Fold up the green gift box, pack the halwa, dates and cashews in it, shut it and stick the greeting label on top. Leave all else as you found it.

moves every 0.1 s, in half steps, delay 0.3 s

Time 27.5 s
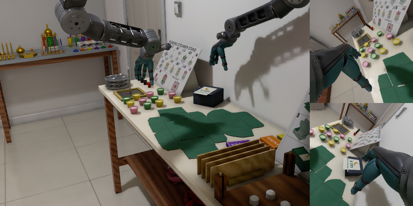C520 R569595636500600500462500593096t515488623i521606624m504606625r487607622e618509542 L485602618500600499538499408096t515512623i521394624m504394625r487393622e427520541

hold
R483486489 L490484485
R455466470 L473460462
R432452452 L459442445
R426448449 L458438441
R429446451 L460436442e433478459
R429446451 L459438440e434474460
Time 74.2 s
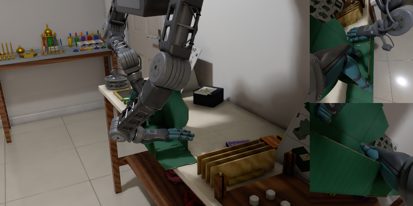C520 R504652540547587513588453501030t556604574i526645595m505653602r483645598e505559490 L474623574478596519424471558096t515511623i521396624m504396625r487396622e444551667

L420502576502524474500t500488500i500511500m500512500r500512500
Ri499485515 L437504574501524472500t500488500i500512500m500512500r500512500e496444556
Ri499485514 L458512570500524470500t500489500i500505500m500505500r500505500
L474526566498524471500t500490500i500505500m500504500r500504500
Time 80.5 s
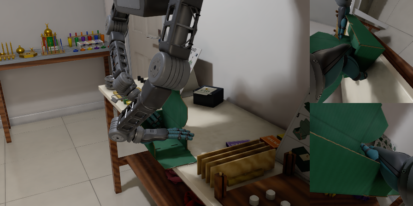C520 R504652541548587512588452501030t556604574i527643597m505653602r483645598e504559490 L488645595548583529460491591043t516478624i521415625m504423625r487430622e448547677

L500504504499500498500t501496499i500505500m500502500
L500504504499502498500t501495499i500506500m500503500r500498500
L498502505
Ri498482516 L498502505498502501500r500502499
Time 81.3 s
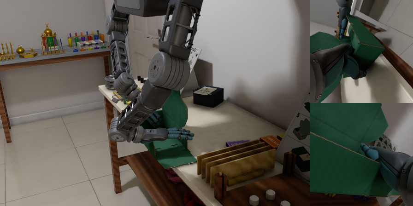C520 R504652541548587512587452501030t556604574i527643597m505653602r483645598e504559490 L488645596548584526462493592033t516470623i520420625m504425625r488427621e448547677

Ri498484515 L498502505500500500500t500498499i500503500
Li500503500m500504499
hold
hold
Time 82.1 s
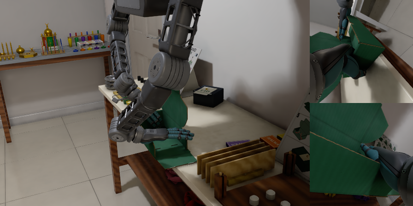C520 R504652541548587512588452501030t556604574i527644596m505653602r483645598e504559490 L488645596549584525462495592028t516467623i520422625m504426625r488428621e449547678

Lt500493498i500506499m500507498r500501500
L497500504t501493498i500507499
L497500504t501492498m500508498
Lt501490497i500507499r500501500
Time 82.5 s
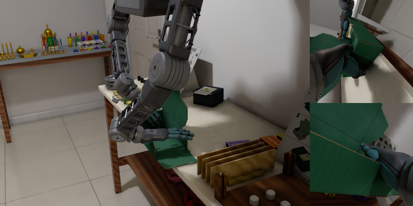C520 R504652541548587512588452501030t556604574i527644596m505653602r483645598e504559490 L488645596551584521465498594025t516465623i520424625m504427626r488428621e449546679

hold
Ri498482516 L497500504497502499500t501488496i500509499m501509498r500501500
L497500504495504498500t501487496r500501500
L497502506492506497500t501486495i500510498r500502500
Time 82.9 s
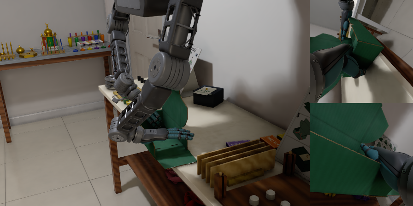C520 R504652541548587512588452501030t556604574i527644596m505653602r483645598e504559490 L488645596551584521465498594023t516465623i520425625m504428625r488429621e449546679

L496502505493506499500t502485495i500511498m500510497
L497502504496504500500t502484494m500511497r500502500
Ri499484515 Lt502484494i500512498r500502500
Lt502483493i500513497m500512496r500502500
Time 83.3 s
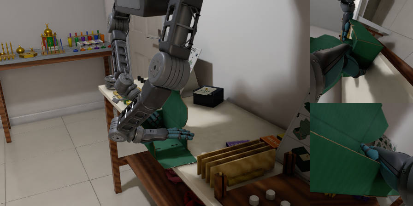C520 R504652541548587512587451501029t556604574i526643597m505653602r483645598e504559490 L488645596552584516467502594022t516464623i520425625m504428626r488430621e450545680

Lt502481492i500513497r500503500
hold
Lt502480492i500511497m501510497r500503499
L497498499497500499500t503479492i500511498m501510497r500503499
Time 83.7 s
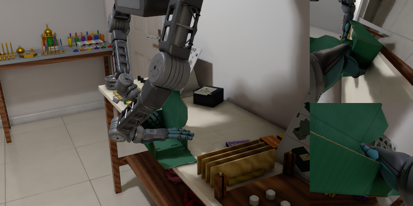C520 R504652541548587512587451501030t556604574i527644596m505653602r483645598e504559490 L488646596553584514469504595018t516463622i520428625m504430625r488432621e450545681

L497498499495502498500t503479491i500511497m501510497r500503499
L499500498492504497500t503479491m500510497
L498500496492504497500t503479490i500510497m500510496r500503500
Lm500510497
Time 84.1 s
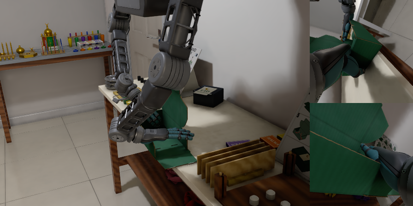C520 R504652541548587512588452501030t556604574i527644596m505653602r483645598e504559490 L488645597553584513469505595012t516460622i520432624m504433625r488434621e450545681

Ri499482516 Lt503478490
Li500508498r500503499
Li500507498r500504499
L500498496499502498500
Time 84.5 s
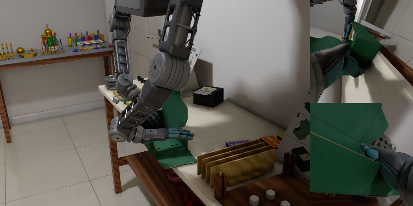C520 R504652541548587512588452501030t556604574i527644596m505653602r483645598e504559490 L488646597554584510470508595010t516460622i520434624m504435625r487435621e451544682

L500500496502502495500
L497502495506498486500
L496502493513496477500
Ri498484515 L495502491516496474500
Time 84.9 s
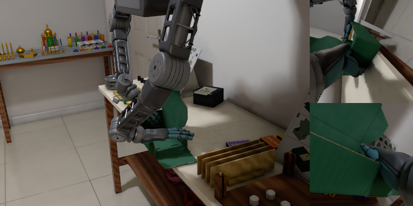C520 R504652541548587512587451501029t556604574i527643597m505653602r483645598e504559490 L488646597554584510470508595009t516459622i521435624m504436625r487436621e451544682

L495504491514496475500r501503499
L494506494509498482500t501477489i500505499m501506497
Li500507498
hold
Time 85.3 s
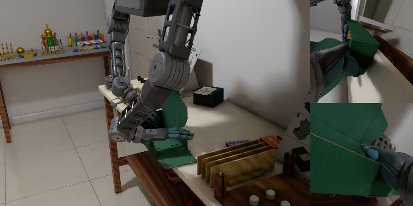C520 R504651541548587512587451501029t556604574i527643597m505653602r483645598e504559490 L488645597562577518468504595009t518460622i521436624m504437625r487437621e449546679

hold
L498504496507498501500t500485494i500504499m500503499r500501500
L501502497509492513500t500497499i500501500m500501500r500501500e495502496
L504498495508488520500t500502500i500498500m500498500r500498500
Ri498482516 L505494497507490521500t501504500i500496500m500496500r500496500
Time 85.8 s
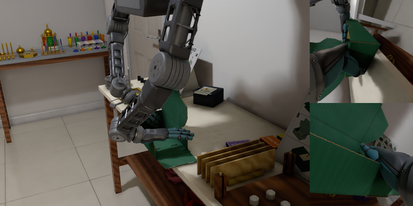C520 R504652541548587512588452501030t556604574i527644596m505653602r483645598e504559490 L488645596564574520467503594009t518461623i521437623m504438624r488438620e448547677

L504496498503494514500t500509500i500493500m500494500r500493500
Lt499511501i500491502r500495501
Lt498510501i500489502m500497501r500496501
Lt498505501i500489502
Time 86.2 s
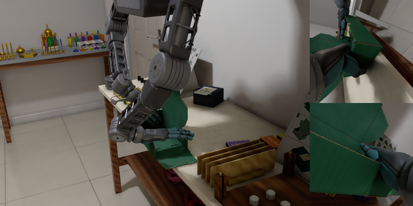C520 R504652541548587512588452501030t556604574i527644596m505653602r483645598e504559490 L488645596551581528461493592014t517464623i521436623m504436624r488437620e447547677

Li500491501
Ri499484515 Lt499495500i501501501m500505500r500504500
L501504502502498504500
L501508502t499495500i501505500m500505500r500505500
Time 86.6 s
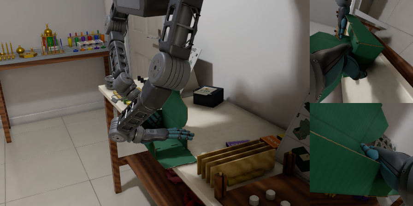C520 R504652541548587512587452501029t556604574i527643597m505653602r483645598e504559490 L488645596549583529461492591031t516475624i521426625m504431625r488431621e447547677

Lt500496500i500507500m500505500r500505500
L498506505499500503500t500497500i500507500m500505500r500505500
L498504505498502501500t500496500m500505500r500505500
Lt500496500i501508499m500505500r500505500
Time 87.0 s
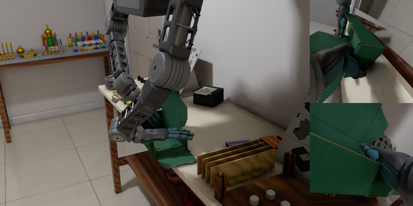C520 R504652541548587512588452501030t556604574i527644596m505653602r483645598e504559490 L488645596547583529460491591025t515471624i521426626m504436625r488435621e447547676

Ri497483516 L498504505t500496500i501508499m500501500r500505500
L498504505500502500500t500501500i500507500r500505500
Li500505500m500500499r499500500
L499502507i500505500
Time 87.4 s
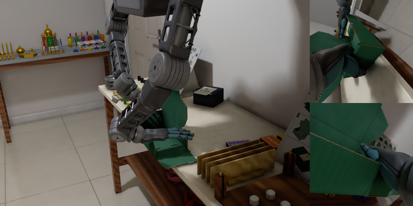C520 R504652541548587512587452501030t556604574i527644596m505653602r483645598e504559490 L488645595548584527461492592016t515467625i521432626m504440626r488441622e447547677

L499502507497500499500i500507500r500499499
Ri497482516
Lt501493498i500504498m500502499r501501500
Lt502481494i500510495m500505498r500502499
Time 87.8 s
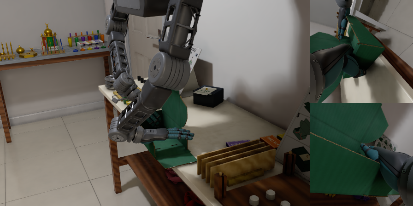C520 R504652541548587512587452501030t556604574i527644596m505653602r483645598e504559490 L488645595548584527462493592014t515468625i521439626m504440625r487442622e447547677

Lt503471488i499516492m500508496r500503499
Lt503471487i499518492m500509496r500504498
Li499516494r501504499
Ri498484515 L500502500501502497500t503478491i499513495m501506498r501503499
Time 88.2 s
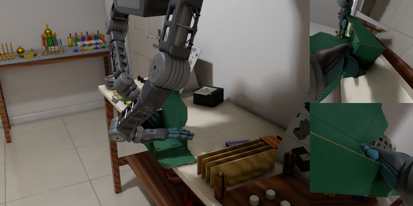C520 R504651541548587512587451501029t556604574i527643597m505653602r483645598e504559490 L488645595548584525462495592010t515466624i521441626m504441625r488442622e447546677

L498504501500504487500t504476490
L496504502500508475500t504475489i499514494m501507497r500504499
L494504501501510468500
L494506501501508468500
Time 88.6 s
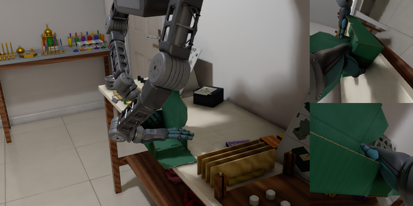C520 R504651541548587512587451501029t556604574i526643597m505653602r483645598e504559490 L488646596548584525462494592004t515462623i521444624m504443624r488443621e447546678

Ri498483516 L494504501500506478500
Lt502473487
Lt502472487m500505498
Ri498482516
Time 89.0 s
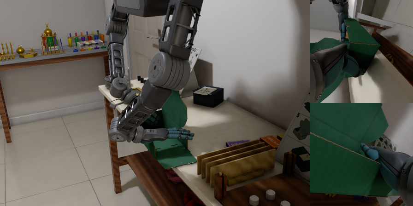C520 R504652541548587512587452501030t556604574i526644596m505653602r483645598e504559490 L488645596564573523466501594004t517464624i520445624m505444624r488444621e447548676

Lt501478491i500509496m500503498
L495506503502504495500t500492498i500503499m500501499r500501500
L496504505502502499500t500501500i500499500m500499500r500499500
L497502504501502502500t500503500i500497500m500497500r500497500
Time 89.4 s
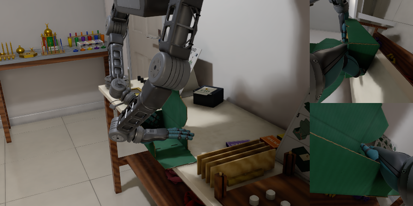C520 R504652541548587512587452501030t556604574i527644596m505653602r483645598e504559490 L488645596565573522466502594004t517464624i520446624m505445624r488444621e447548675

L497498504498500505500t501505500i500495500m500495500r500496500
Ri498484515 L497490504497500511500t500517499i500486500m500485500r500486500
L497480504495500516500t499525500i501469500m500480501r500474500
Ri499484515 L490466503491500525500t498520500i501476500
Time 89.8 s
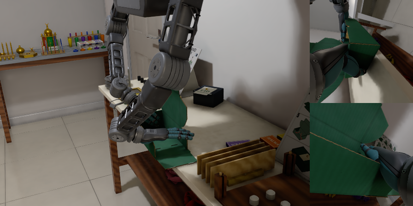C520 R504651541548587512587451501029t556604574i527643597m505653602r483645598e504559490 L488646596562575523466500594008t516466624i520443624m505443624r487443621e447547676

L484452499487500532500i501486500m499486501r500485500
L480444497486500534500
L484442495487500536500i500500501m499494500
L490444494486500537500
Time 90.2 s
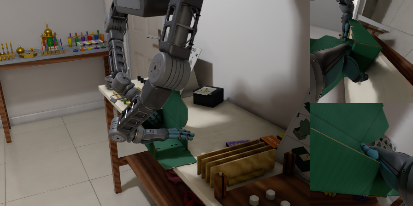C520 R504652540548587512588452501030t556604574i526643597m505653602r483645598e504559490 L487642596552583520465499594052t516488624i520418625m505424625r487420622e446544680

L497450490486500537500m500499500e537482535
L509464475486496537500e551506519
L521480455487494536500e561530500
Ri500483515 L529506444489494531500e563546478
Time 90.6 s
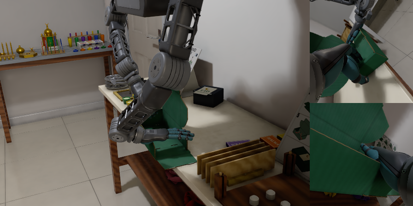C520 R504652540548587512588452501030t556604574i526644597m505653602r483645598e504559490 L482631594529595511465500594061t515491624i521415625m504416625r487415622e447537688

L529530448492496523500
L519558467496498514500
R501516502498500505500i499484515 L511576483
L505596497t502486501
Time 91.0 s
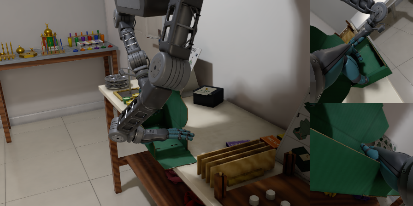C520 R504652540548587512588452501030t556604574i526643597m505653602r483645598e504559490 L485627586506600503463500593061t515491624i521415626m504416625r487415622e459541689

R501500497500500500500 L500498500497500499500t504485501i500494500m500494500r500493500
Lt504485501
Lt503491500
Ri499488510 Lt500502500m500498500
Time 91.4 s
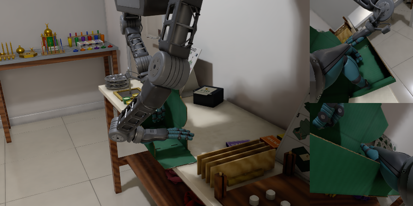C520 R504652541548587512588452500030t556604574i528644596m505653602r483645598e504558491 L487631580497600505463494593076t513506623i521415626m504416625r487415622e465547684

Ri499489509 Lt499505500
Ri499490508 L500502500t499499500i500503500m500504500r500504500
Ri499490509 L504518503498502496500i500504500m500505500r500505500
L510540506495504496500i500504500m500505500r500505500
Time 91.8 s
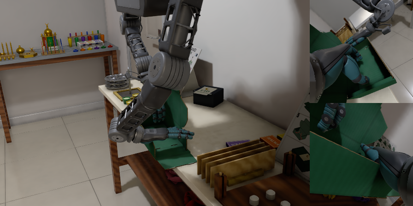C520 R505651540550586513587450500027t556604574i526639602m505653602r483645598e504559490 L487630580498600503463497593067t516492624i521410626m504410625r487408622e465547684

Ri500491508 L510558506i501500500m500501500r500504500
Ri500491508 L507568505t500490500i500505500m500502500
Ri500494506 L499560503t500498500i500501500m500501500
Ri500493506 L499548503t500491500i500505500m500503500
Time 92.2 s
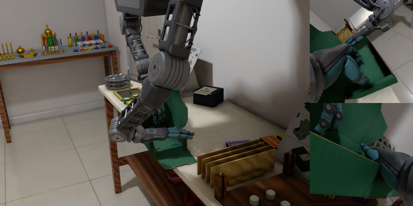C520 R505651540549586513587450500027t556604574i526639601m505653602r483645598e504559490 L488634580500600500464499593063t515492624i521413626m504414625r487413622e465547684

R496504502i500494506 L499534503t500505500i500500499m500501500
R496500502499498507500 L500526500i500500499
R494488497498498517500i499495505 L501522502t500505500i500499500m500499500
R492474493498498526500i499494506 L498522505t500504500
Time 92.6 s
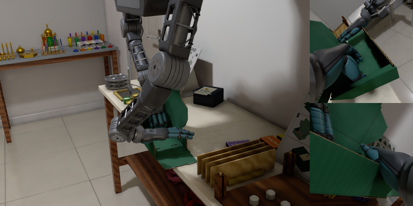C520 R504651540549586513587450500028t556604574i527640600m505653602r483645598e504559490 L489646581500600500465500594056t515487624i521416626m504416625r487415622e466551680

R483460484497496533500i499497503 Lm500497501
R474452476499494537500i499500500 Li500499501
R455448465498496535500i499502498 Lt500502501m500496501
R440448459499498528500i500504496
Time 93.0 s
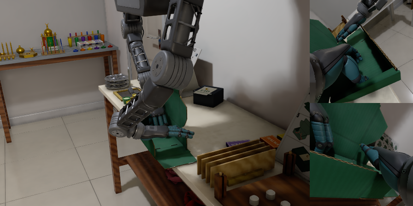C520 R503648540541590512591458501027t556604574i527638603m505653602r483645598e507557484 L489647580500600499465500594059t515491624i521416625m504418625r487415622e467552679

R437434463499498516500i500505494 L497522511i500497500
R454420468i501505495 Lm501497501
R474438480i501503496e501478477 Lt501501501i501497500
R491472491 Li501497500
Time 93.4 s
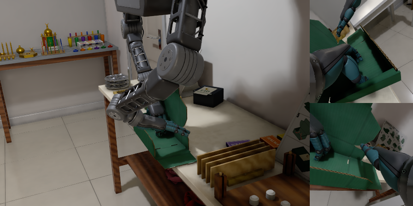C520 R496640535521597511598479504027t556604574i526638603m505653602r483645598e511549469 L489647579500600499465501593059t515492624i521418626m504416625r487415622e466551679

R500496500i500501498 Li501497500
Ri500502497 Li500497500
Ri500502497 Lm500497501
Ri500502497 Lt500499500i499501500m500499500
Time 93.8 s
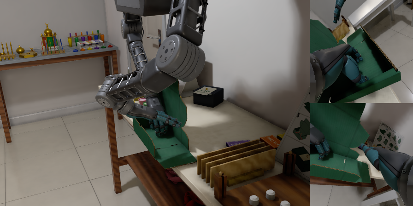C520 R488627529516598512598483505029t556604574i527642599m505653602r483645598e511544464 L489647580500600500464500593060t515491625i521416626m504416625r487415622e467551678

Rt502499500i500502497 Lt500493500i499506500m500502500
Rt520484506i499500499m500498501 Lt501487499i499509500m500504500
Rt530453522i497498501m499491505r501498502 Lt501485499i500510500
Rt516420536i496492505m499485506r503495503 Lm500504500
Rt476399536i496494503m499482504r504489506 Lt501485499
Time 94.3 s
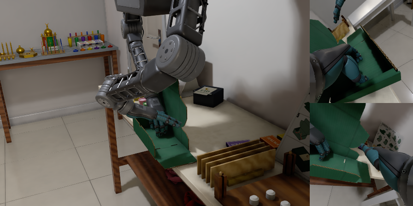C520 R487627529516598512598483505028t556604574i526641600m505653602r483645598e511544464 L489647579500600500464500593061t515491625i521414625m504416625r487415622e467551678

Rt434402514m500489500r504489504 Lt501485498i500509499
Rt441436499i499496501
Rt463468490m500497500
Rt487488492i500498501r500499500
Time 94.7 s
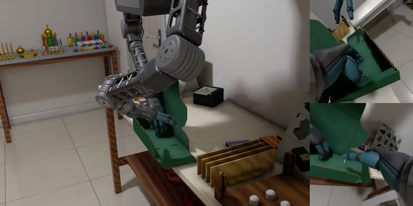C520 R487627530516598512598483505075t583548603i523635606m504641608r484641601e511544464 L489647580499600499465500593057t514489624i521416626m504419625r487415622e467551679

Rt498494495 Lt502488499i500504500m500501500
Rt496497497m500499500 Lt501490500i500503500
R512500498500498500500t498506505i500489509m500488509r500489509 Lt501494500i500500501m500499500
R534500496502492499500t498512509i500487510m500487510r500488510 Lt501496501i500499501
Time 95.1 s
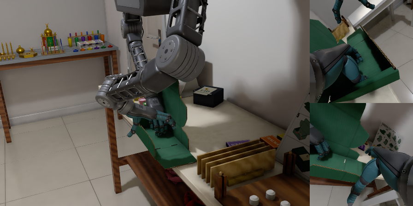C520 R487627530516598512598483505096t519467611i521630607m504632608r488631604e511544464 L489647580500600499465500594054t514489624i521420625m504419625r487415622e466551679

R553500493502488499500i500487510m500488509r500489509 Lt501498501m500498501
R561500491503486501500t500509505i500487508m500488508r500489508 Li500498500
R560500493504486500500t500506503i500488507m500488507r500489507 Lt501499500i500497500
R561502495504484500500i500488507m500488506r500488506 Lt501499500m500498500
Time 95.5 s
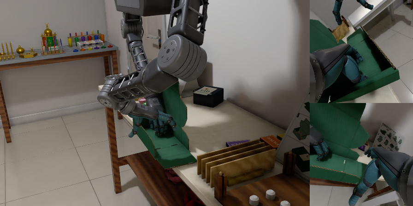C520 R490627530516598512598483507096t515469612i521622614m504622615r487623611e513543463 L489647580500600499465501594055t514489624i521420625m504418625r487415622e466551679

R557504497504482500500t500504502i500489504m500488503r500488504 Lt501500500
R557504497504480500500t500505503i500490502m500489501r500489502 L499520507i500496500
R552506500504480500500t500508504i500490501m500488500r500487501
R545506503504480500500t500508504i500489500m500489500r500488500
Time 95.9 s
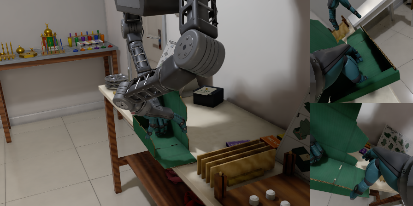C520 R502627529514598516597483517096t515479618i521607623m504608624r488610620e523539458 L489647580500600499465500594055t514490624i521420625m504418625r487415622e467551679

R538522507505484502500t500511504i500494500m500495500r500496500
R532550510506492503500t500510502i500495500m500496500r500496500e522516516
R525570516505492504500t500508501
R510564524501486506500t500511500
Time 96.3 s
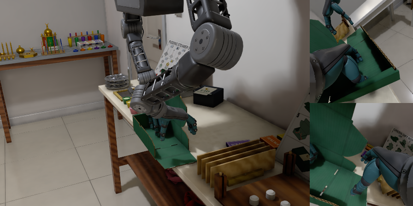C520 R513628529512597521594482530092t515486622i521594625m504593625r488594622e533535454 L489647580500600499465500594056t514489624i521420625m504417625r487415622e466551679

R496544518497476506500t500507501i500496500m500497500 Lt501501501
R487522505490468503500t500504500i500499500m500499500
R480510492487464500500t500507500i500497500m500498500
R476504488486464499500t500516500i500493500m500496500
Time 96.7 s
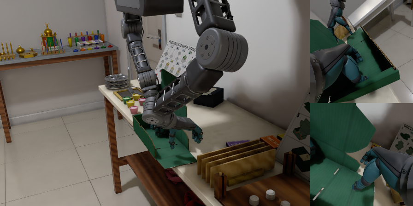C520 R518638532508597525592484535078t515497624i521589625m504590625r488591622e536539458 L489647580500600499465500594056t514489624i521420625m504417625r487415622e466551679

R473502487485464497500t500501500i500502500m500501500
R476502488484464495500
R476502492484464495500i500505500
R476500497488462495500
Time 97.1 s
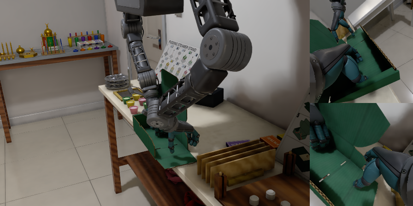C520 R514643532501598518580489559064t515508625i521586625m504587625r488590622e539538458 L489647580499600500465500594056t514489624i521420625m504417625r487415622e467551679

R476500501494462494500
R477500508498462492500
R475500513499462489500e510508511
R473500514500462487500i501499500
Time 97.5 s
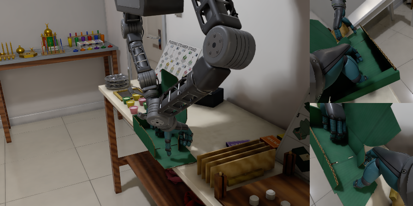C520 R509643530501600508562493578070t515505625i521591625m504589625r488590622e541537457 L489647580499600500465500594056t514489624i521420625m504417625r487415622e467551679

R473498517498464483500
R470498520497464481500i501499500
R471498527496466480500
R476498535493466479500
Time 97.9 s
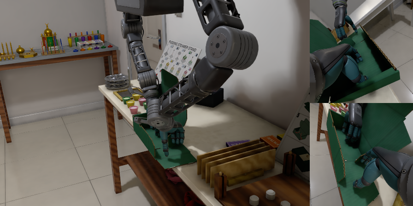C520 R504643532507599508538490592070t515505625i521590625m504589625r488590622e542538459 L489647580499600500465500594056t514489624i521420625m504417625r487415622e467551679

R483496545491470478500
R501496554490474476500
R516496552491482478500
R528498544492490481500
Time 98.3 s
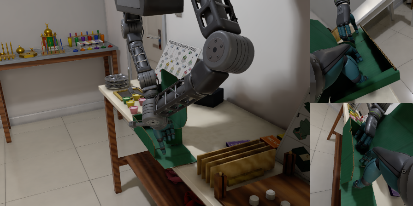C520 R499643538519598508512490599070t515504625i521589625m504589625r488590622e540541462 L489647580499600500465500594056t514490624i521420625m504418625r487415622e467551679

R527500529495494487500
Rr500501499
R506500503499500498500
hold
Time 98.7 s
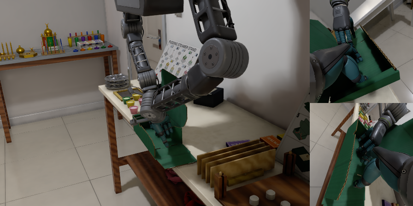C520 R501642548533594505498495600070t515504625i521589625m504589625r488589622e539546466 L489647580499600500465500594056t514489624i521420625m504417625r487415622e467551678

R500500500r499501500
hold
R493496483e506496494
R483488450502504504500
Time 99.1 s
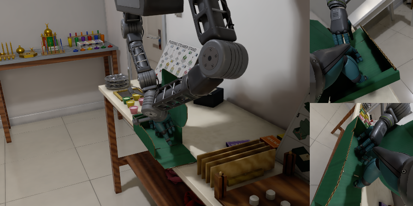C520 R503642550536593504496497600070t515504625i521589625m504589625r488589621e539547467 L489647580499600500465500594056t514489624i521420625m504417625r487415622e467551679

R478478419503506505500
R480468402503508505500
R487460398501508502500
R490460395499508498500
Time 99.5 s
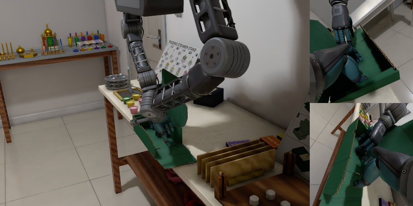C520 R501640544535594505498496600070t515504625i521589625m504589625r487590621e540545465 L489647580499600500465500594056t514489624i521419625m504417625r487415622e467551679

R478468398498508492500
R455482406498508483500
R430502424498506479500e448522509
R412522449497502477500
